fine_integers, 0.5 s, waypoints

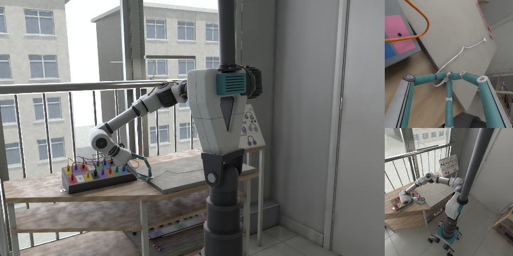R 466 -55 44, -20 -70 -68, -93 -8 36, 8, tips 0 -13 199, 5 3 197, -10 7 199. Base. Camera -628 870 533, 65 -74 -18, -75 -66 -1
46606,-5485,4368,18498,-14557,3829,785,0,-1339,19902,466,282,19745,-1019,661,19932,0,0,0

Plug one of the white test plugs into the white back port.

46663,-5382,4209,18531,-14579,3826,0,0,-869,19771,434,274,19734,-628,39,19725,5,6,1
